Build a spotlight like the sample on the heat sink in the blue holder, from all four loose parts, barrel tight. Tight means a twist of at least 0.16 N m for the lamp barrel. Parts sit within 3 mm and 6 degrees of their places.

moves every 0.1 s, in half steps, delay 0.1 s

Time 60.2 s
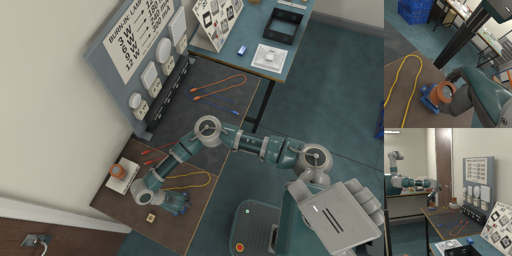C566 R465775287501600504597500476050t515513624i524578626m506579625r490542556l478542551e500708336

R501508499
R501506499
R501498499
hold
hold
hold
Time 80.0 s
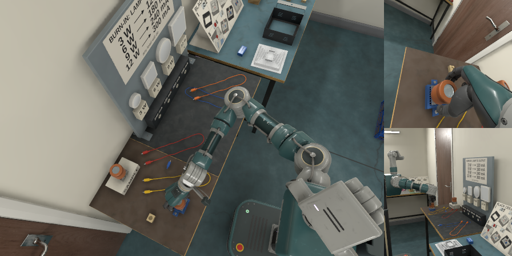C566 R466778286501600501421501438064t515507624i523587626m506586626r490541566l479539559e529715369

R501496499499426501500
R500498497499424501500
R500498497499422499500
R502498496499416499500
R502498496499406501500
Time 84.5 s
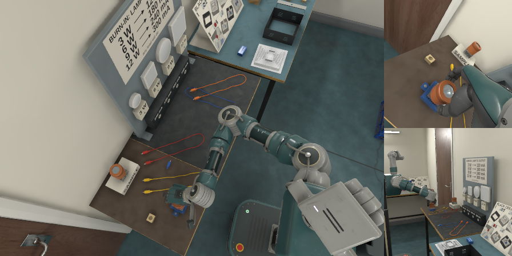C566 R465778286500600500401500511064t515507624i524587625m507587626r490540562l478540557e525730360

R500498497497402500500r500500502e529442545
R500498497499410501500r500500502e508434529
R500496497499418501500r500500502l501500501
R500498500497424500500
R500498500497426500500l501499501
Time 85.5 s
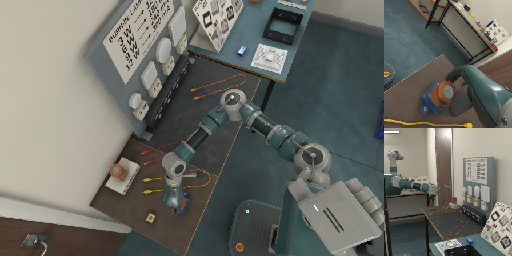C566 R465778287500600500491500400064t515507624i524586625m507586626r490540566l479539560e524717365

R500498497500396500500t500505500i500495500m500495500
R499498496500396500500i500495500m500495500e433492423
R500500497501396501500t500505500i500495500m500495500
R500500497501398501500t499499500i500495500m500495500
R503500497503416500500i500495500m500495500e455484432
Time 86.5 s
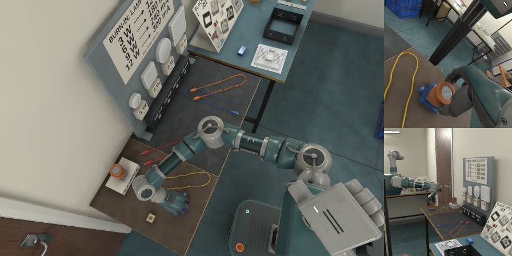C566 R465777287500600499593499464053t515509624i524578626m507576626r490540566l479539560e504716340

R503502500500592500500r500500497
R503502500500594500500t504522497i499489498m500489497r500500497l501500497
R503502500500594500500r500500497
R503502500500596500500r500500497l500500498e559498565
R503502500500596500500r500500497l500500498
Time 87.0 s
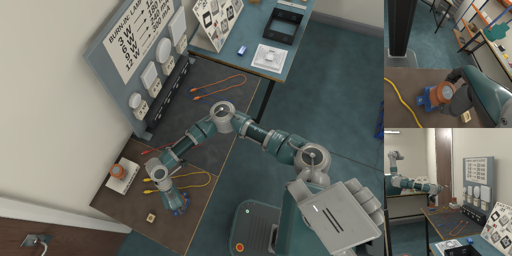C566 R465778287500600500537500407050t514511624i524577625m506576625r490540561l479539555e516719357

R504502499500594500500
R504502499500584500500t504521497r500501498l500501498
R504502499500570500500
R504502499500542500500e512484513
R504502499500516500500t504521497r499501499l500501499
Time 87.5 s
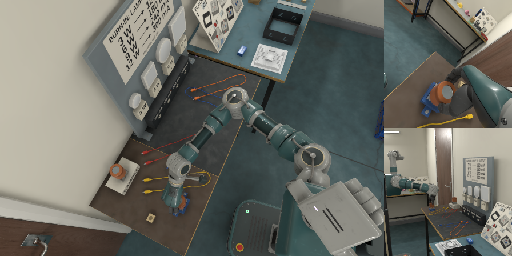C566 R465777287500600499460499408050t514512624i524577625m506577625r491540558l479540553e528715368

hold
hold
R506504500503514500500r500501499l500501499
R506504500503530500500
R508504500501536499500
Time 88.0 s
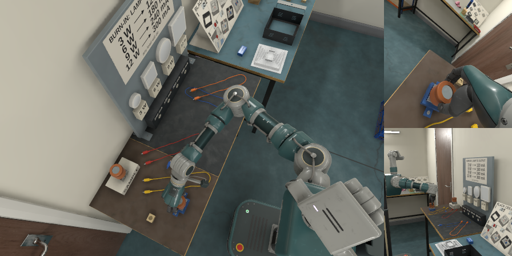C566 R465777287500600499450499413050t515512624i524577625m506577625r490541557l478541552e529714369

R507506499501536499500t504521497r500502499
R506506500501536499500
R506504500501536499500
R506504500501536499500
R506506500501536499500t507520497i498488498m499487497
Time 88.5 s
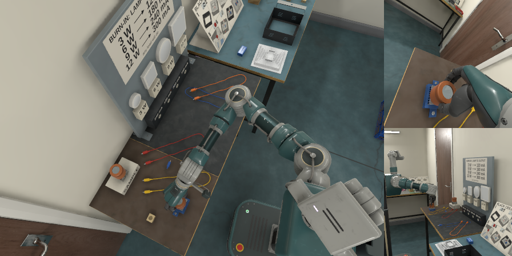C566 R465777286499600499425499433050t513512624i524577625m507577625r490543556l478542551e530715370

R506504500501528499500
R506504500501518499500
R504504499501514499500
R506504497501514499500t509520497
R501500499500498500500
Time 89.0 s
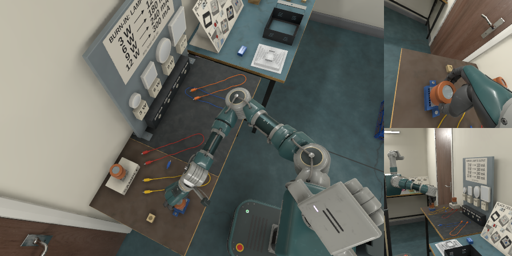C566 R465777286499600499413499450050t513512624i524577625m506577625r490543556l478542551e531719369

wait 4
R504498496t504515498i498491499m500492498
Rt501504500i499497500m500497500
Rt500499500i500501500m500501500
Rt501499500i500501500m500501500
Rt501498500i500502500m500501500
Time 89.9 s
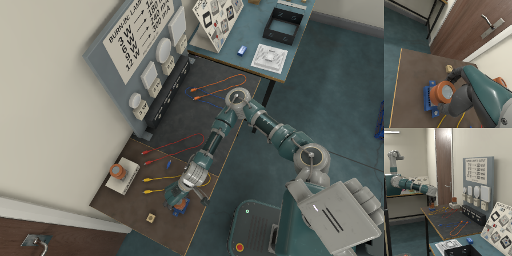C566 R465777287499600499414499449052t515511624i524579625m506578625r490543556l478542551e531719369

Rt501497500i500502500m500501500
Rt500494500i500506500m500507500r500499502l500499501
R501492499m500507500r500498504l500499503
R501478499t499492500i500510500m500512499r500499503
R501464499496502498500t499493500i500509500m500509500r500498506l501498506
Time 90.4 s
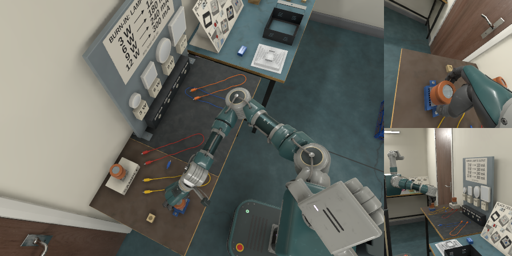C566 R465777287499600499414499450064t516506624i524585625m506585625r490542558l478541552e531718369

R504452502489504494500r500499505
R507446507478508491500t500498500r500499505l500500503
R512448513468512486500l500500502
R521456519461516482500r500500502
R525462523459516481500
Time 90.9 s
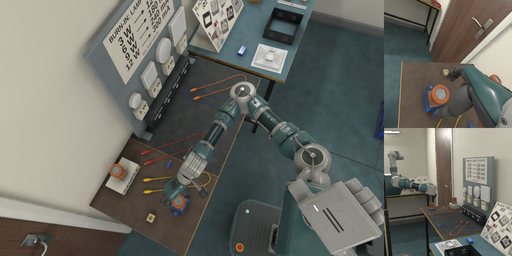C566 R467764288506598483411497455080t515499624i524594625m506594625r490540565l478540558e536714374

R528466523461514482500
R529468525462514483500
R528474523469512485500e557494523
R522482518480508491500e538488514
R515488507490504495500e524494508
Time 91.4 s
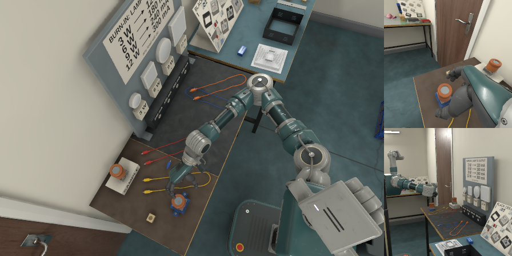C566 R474755294516585449405499469080t515499624i524594625m506594625r490540566l478539559e551713381

hold
hold
hold
hold
hold
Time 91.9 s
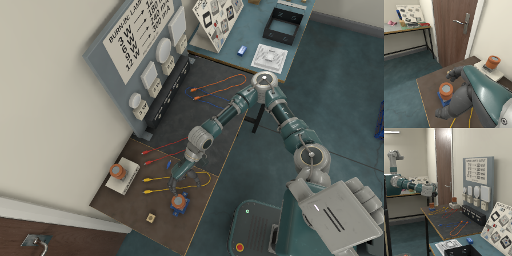C566 R476753295517582445404500470080t515499624i524594625m506594625r490540566l478539559e554712382

hold
hold
hold
hold
hold
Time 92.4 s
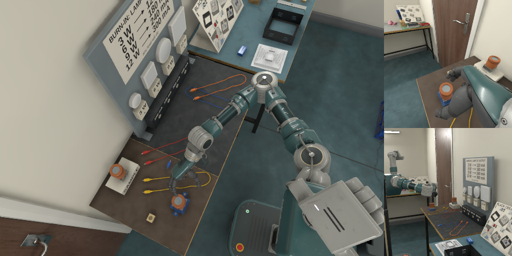C566 R476753295517582445404500470080t515499624i524594625m506594625r490540566l478539559e554712382

done
